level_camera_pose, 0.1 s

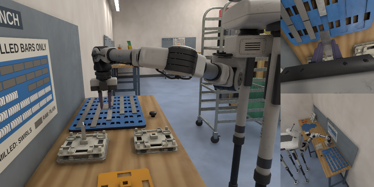R -161 264 860, 1 100 1, 100 -1 9, 24. Base. Camera 377, -1 24 97, 100 3 0
R460566465501600501600499509024 B500500500

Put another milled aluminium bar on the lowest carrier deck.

R453562453500600500600500509014
